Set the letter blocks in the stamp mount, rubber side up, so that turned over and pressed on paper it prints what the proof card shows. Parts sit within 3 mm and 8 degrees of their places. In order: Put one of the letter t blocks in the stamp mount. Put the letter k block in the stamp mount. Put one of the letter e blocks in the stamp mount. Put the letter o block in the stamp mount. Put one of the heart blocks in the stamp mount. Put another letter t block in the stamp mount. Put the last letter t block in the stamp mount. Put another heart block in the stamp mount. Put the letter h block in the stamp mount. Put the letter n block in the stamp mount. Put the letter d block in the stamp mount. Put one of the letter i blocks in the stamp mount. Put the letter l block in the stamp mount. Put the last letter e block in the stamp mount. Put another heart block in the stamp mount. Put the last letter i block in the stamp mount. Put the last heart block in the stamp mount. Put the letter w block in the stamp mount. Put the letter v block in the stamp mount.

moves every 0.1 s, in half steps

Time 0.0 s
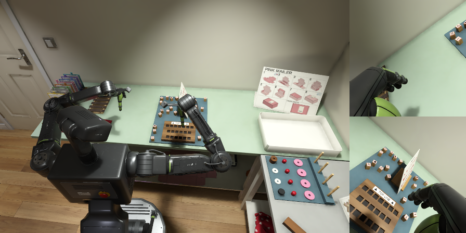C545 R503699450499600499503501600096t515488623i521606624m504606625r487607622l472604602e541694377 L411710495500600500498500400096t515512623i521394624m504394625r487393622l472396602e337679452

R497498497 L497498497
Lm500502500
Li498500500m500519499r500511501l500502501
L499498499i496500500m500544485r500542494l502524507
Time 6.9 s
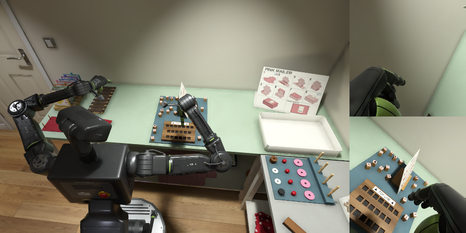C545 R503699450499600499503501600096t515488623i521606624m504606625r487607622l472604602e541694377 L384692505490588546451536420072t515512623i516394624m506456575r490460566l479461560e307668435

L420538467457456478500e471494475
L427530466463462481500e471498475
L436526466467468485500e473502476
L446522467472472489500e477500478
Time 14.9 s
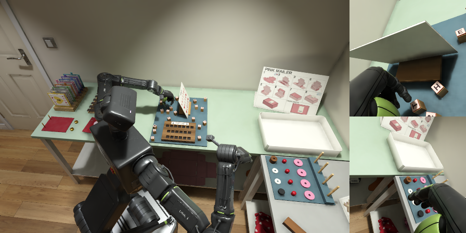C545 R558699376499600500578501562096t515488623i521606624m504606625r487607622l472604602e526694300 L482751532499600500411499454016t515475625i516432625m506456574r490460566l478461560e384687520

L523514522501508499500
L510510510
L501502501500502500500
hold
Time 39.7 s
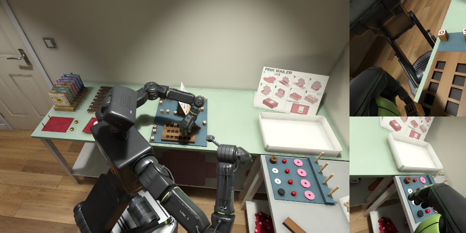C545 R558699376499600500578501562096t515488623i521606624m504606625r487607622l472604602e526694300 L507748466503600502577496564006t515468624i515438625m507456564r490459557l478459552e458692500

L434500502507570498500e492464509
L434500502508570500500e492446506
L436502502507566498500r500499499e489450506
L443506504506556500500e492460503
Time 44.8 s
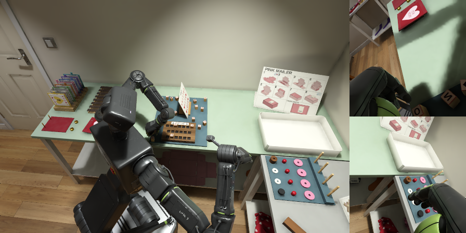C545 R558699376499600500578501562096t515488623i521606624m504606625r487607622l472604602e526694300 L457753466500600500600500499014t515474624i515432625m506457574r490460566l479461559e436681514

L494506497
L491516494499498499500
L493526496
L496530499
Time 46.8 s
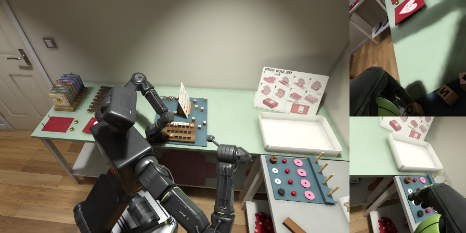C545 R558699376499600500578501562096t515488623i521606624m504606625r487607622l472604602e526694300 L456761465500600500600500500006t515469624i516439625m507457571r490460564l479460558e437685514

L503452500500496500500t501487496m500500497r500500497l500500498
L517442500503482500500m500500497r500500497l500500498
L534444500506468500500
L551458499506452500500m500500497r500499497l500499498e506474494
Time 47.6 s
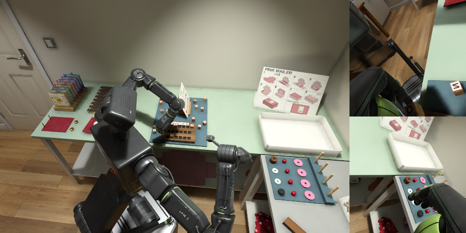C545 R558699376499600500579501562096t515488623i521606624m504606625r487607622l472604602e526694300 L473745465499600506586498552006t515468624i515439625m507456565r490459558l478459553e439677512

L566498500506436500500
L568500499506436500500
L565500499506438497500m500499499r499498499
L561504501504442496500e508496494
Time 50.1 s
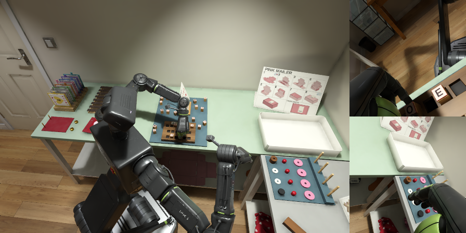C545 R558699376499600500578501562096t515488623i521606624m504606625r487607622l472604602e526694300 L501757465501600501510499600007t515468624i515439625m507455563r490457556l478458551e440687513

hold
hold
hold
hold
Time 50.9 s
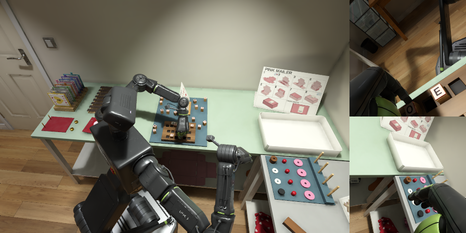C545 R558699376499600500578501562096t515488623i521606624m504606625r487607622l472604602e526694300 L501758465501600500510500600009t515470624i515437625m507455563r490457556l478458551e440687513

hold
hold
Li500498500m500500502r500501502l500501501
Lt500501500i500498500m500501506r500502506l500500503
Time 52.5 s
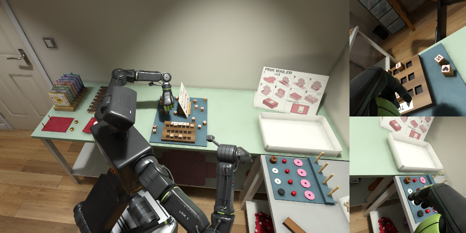C545 R558699376499600500579501562096t515488623i521606624m504606625r487607622l472604602e526694300 L476744512501600500490501599015t515474625i515432625m506456574r490460566l479461560e408682521

L450530591501490501500
L457530576501492501500
L467528560500492500500
L478526543
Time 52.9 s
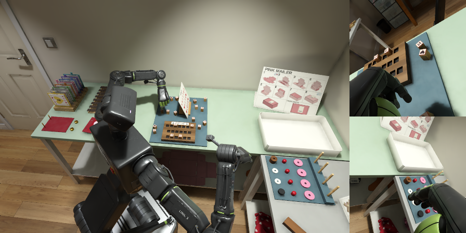C545 R558699376499600500578501562096t515488623i521606624m504606625r487607622l472604602e526694300 L468751528501600499483501599015t515474625i515432625m506456574r490460566l479461560e403686522

L486522526501498501500
L493510510
hold
L499498499
hold
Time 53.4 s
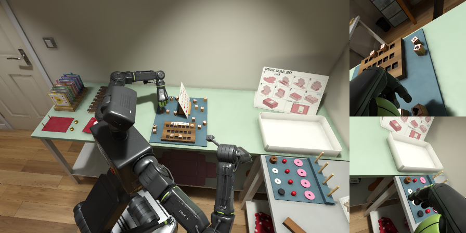C545 R558699376499600500578501562096t515488623i521606624m504606625r487607622l472604602e526694300 L467753530500600500483500599015t515474625i515432625m506456574r490460566l479461560e404688522

hold
hold
L500498497
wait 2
L503504494500498500500t500502500i499498500
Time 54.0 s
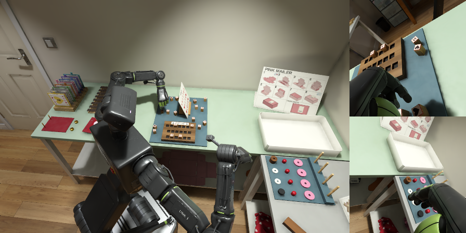C545 R558699376499600500578501562096t515488623i521606624m504606625r487607622l472604602e526694300 L467753530500600500483500599015t515474625i515432625m506456574r490460566l479461560e404688522

L506512491500496500500
L504522493i500498500
L501528499e507504498
L500524500
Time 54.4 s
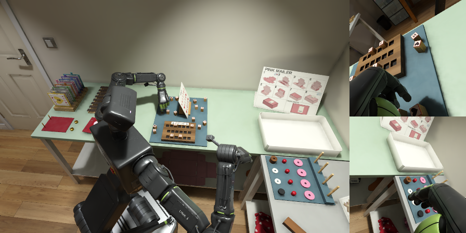C545 R558699376499600500579501562096t515488623i521606624m504606625r487607622l472604602e526694300 L468758529500600500481500598018t515476625i515430625m506456575r490460566l479461560e405689522

L500518500
L499510499
hold
hold
Lt501493500i500505500
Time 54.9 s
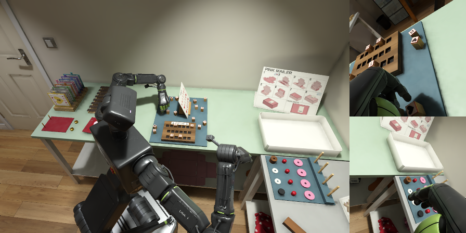C545 R558699376499600500578501562096t515488623i521606624m504606625r487607622l472604602e526694300 L469761529500600500481500598018t515476625i515430625m506456575r490460566l479461560e406690522

L497498500
Lt500493500
Lt500494500i500505500
Lt500495500i500505500
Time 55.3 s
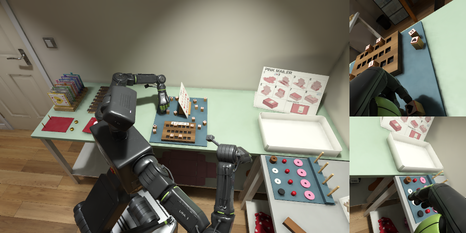C545 R558699376499600500578501562096t515488623i521606624m504606625r487607622l472604602e526694300 L468761529500600500481500598008t515469625i516435626m506456575r490460566l479461560e406690522

Lt500499500i500501500
Lt500494498i500505498m500500499r500500499l500500499
Lt501488496i502510497m500500497r500500497l500500497
Lt501484494i502514495
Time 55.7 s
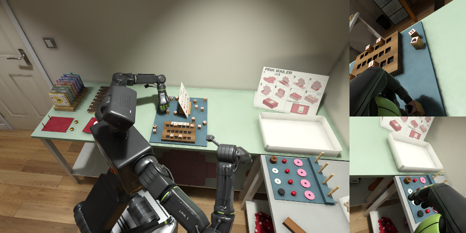C545 R558699376499600500578501562096t515488623i521606624m504606625r487607622l472604602e526694300 L468761529500600500481500598006t515467625i515436625m506456574r490460565l479461559e406690522

Lt501486495m500500497r500500497
L499494499t501486495i502515495m500500497r500500497l501499498
L499474499m500500497l501499498
L499452496500498500500i502514496m500500497r500500497l501499498
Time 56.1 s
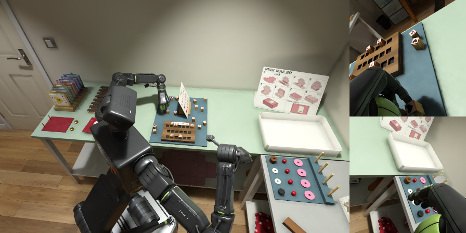C545 R558699376499600500578501562096t515488623i521606624m504606625r487607622l472604602e526694300 L468759529500600500481500598005t515467624i516437625m506456570r490460561l479460556e405689522

L505440474501490501500m500500497r500499497l500500498
L513440452501478504500
L524456426500466506500m500500497r500499497l500500498e472476498
L535474409499456504500e473474496
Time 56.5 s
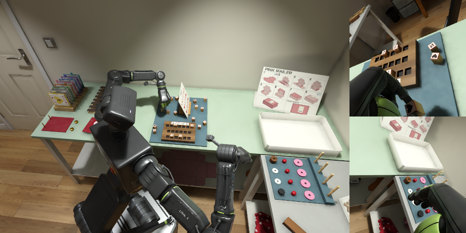C545 R557699376499600500578501562096t515488623i521606624m504606625r487607622l472604602e526694300 L472747519497600500466499594005t515466624i515437625m506456567r490459558l479460553e400684522

L541484403499452504500m500500497r500499498l500499498
L545488405499452504500
L551492407499452504500
L557496410501450504500m500499499r499498499e534468497
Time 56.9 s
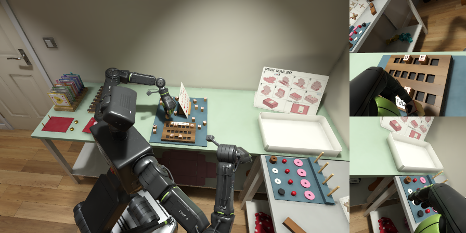C545 R557699376499600500578501562096t515488623i521606624m504606625r487607622l472604602e526694300 L482745499493600498435497576005t515466624i515437625m507456564r490458556l478459552e399680521

L562498413501450504500e549460495
L565498418500450503500e566452489
L570500423499450501500e586440478
L574500427500452503500e601432465
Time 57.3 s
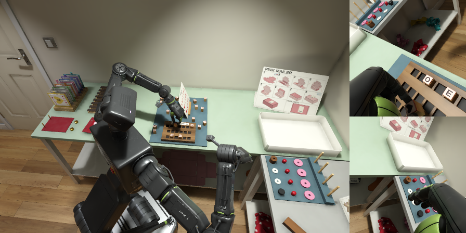C545 R558699376499600500579501562096t515488623i521606624m504606625r487607622l472604602e526694300 L496745480491600496412494547006t515466624i515437625m507455563r490457556l478459551e414669518

L574502432500454503500e601452462
L571504438500456503500e593482465
L560514452500464500500e582502468
L546524470500472500500
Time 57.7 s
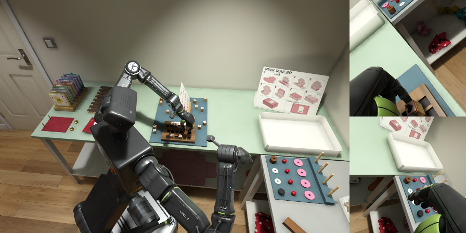C545 R558700376499600500578501562096t515488623i521606624m504606625r487607622l472604602e526694300 L512747466490599493402491518006t515466624i515437625m507455563r490457556l478459551e434663510

L525530485500484500500
L507532496500494500500
L497520500
hold
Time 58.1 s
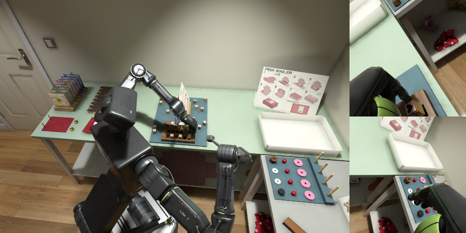C545 R558699376499600500578501562096t515488623i521606624m504606625r487607622l472604602e526694300 L515753464490599493401491511006t515466624i515437625m507455563r490457556l478459551e440666508

hold
hold
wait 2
L497498503
hold
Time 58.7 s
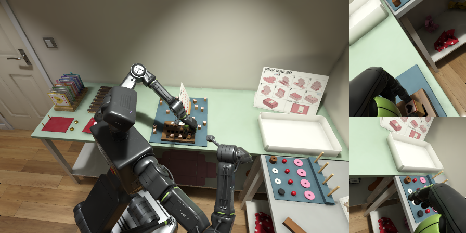C545 R558699376499600500578501562096t515488623i521606624m504606625r487607622l472604602e526694300 L515753465490599493401491511006t515466624i515437625m507455563r490457556l478459551e440666509

L497498503
hold
hold
hold
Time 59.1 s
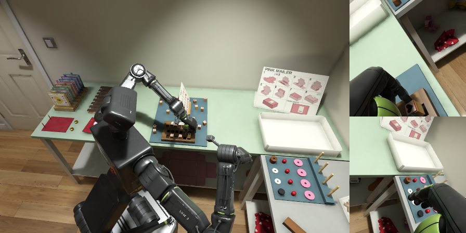C545 R558699376499600500578501562096t515488623i521606624m504606625r487607622l472604602e526694300 L515753465490599493401491511006t515466624i515437625m507455563r490457556l478459551e440666509

L496500499500500497500
L493502496497498494500
L491506494497498494500
L494506497499500496500e497502503
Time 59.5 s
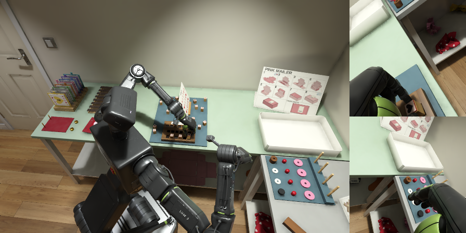C545 R558699376499600500578501562096t515488623i521606624m504606625r487607622l472604602e526694300 L514754464493599491401494511006t515466624i515437625m507455563r490457556l478459551e439668510

L497504500
L501502501
L501502501503500497500
L496504499507500490500
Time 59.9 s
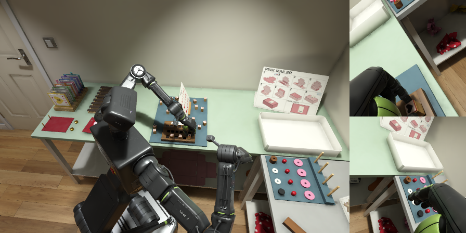C545 R558699376499600500578501562096t515488623i521606624m504606625r487607622l472604602e526694300 L515755464495600493401496511006t515466624i515437625m507455563r490457556l478459551e439668510

L491506497513500484500
L491508497510500487500
L494506497506500491500
L497504497
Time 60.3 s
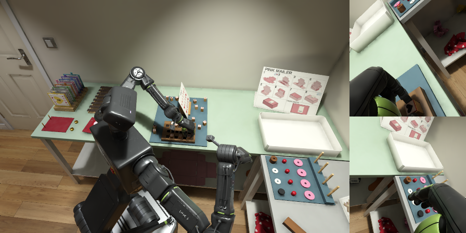C545 R558699376499600500578501562096t515488623i521606624m504606625r487607622l472604602e526694300 L514757464504600499401504511006t515466624i515437625m507455563r490457556l478459551e437674512

Lt501487496i502515495
hold
hold
hold
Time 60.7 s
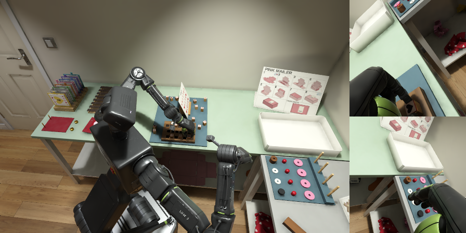C545 R558699376499600500578501562096t515488623i521606624m504606625r487607622l472604602e526694300 L514757464504600499401504511006t515467624i515437625m507455563r490457556l478459551e437674512

Lt501489497i502512496
Lt501496499i501505499
Lt500501500i500499500
Lt500503500i500497500
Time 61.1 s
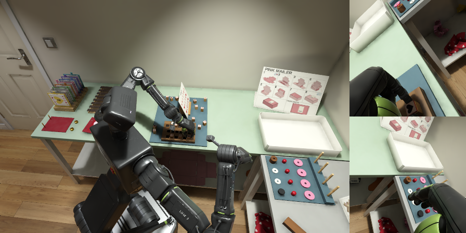C545 R558699376499600500578501562096t515488623i521606624m504606625r487607622l472604602e526694300 L514757464504600499401504511008t515468624i515436625m507455563r490457556l478459551e438674512

Lt500504500i500495500
hold
Lt500504500i500499500m500501502r500501502l500500502
Lm500502506r500502504
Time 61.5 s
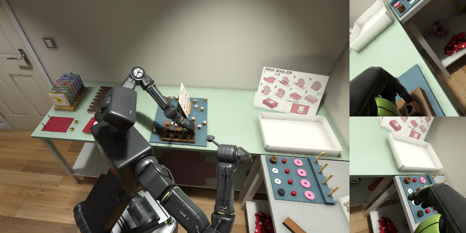C545 R558699376499600500578501562096t515488623i521606624m504606625r487607622l472604602e526694300 L514757464504600499401504511014t515472624i515432625m507455564r490458557l478459552e438674512

L499496501m500502507r501503505l501502505
L499478501m500502505r500501506l501501503
L500456506500498500500m500501504r500500504l500501502e494460492
L519454527500486500500m500500502r500499503l500500502e500460489
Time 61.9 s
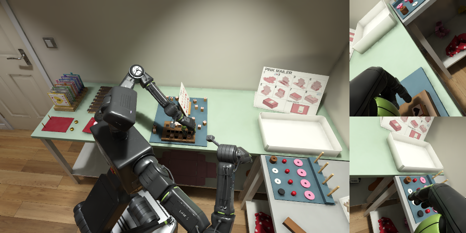C545 R558699376499600500578501562096t515488623i521606624m504606625r487607622l472604602e526694300 L515752465504600499400504509013t515474624i515432625m507458571r490459563l478460556e437670512

L545466552499470501500m500500502r500500502e514476486
L563480573499462501500m500499502r500500502e525488483
L570492580500458503500l500500502
L569498581500456503500r500500501
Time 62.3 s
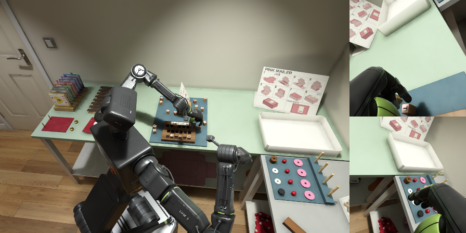C545 R558700376499600500578501562096t515488623i521606624m504606625r487607622l472604602e526694300 L527748478502600499401502484014t515474624i515432625m507457573r490459565l478460558e441667508

L563500575500460503500m499499502r500501501
L555506564501466501500l501501501
L545512552501472501500e539516477
L532516539503478500500
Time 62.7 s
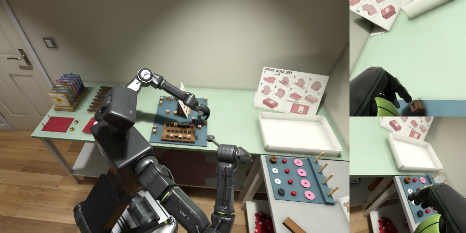C545 R558699376499600500579501562096t515488623i521606624m504606625r487607622l472604602e526694300 L541751494500600499410499457014t515474624i515432625m506456574r490460566l479461560e450671504

L520518525501486499500
L509512514
L500502506501498499500
hold
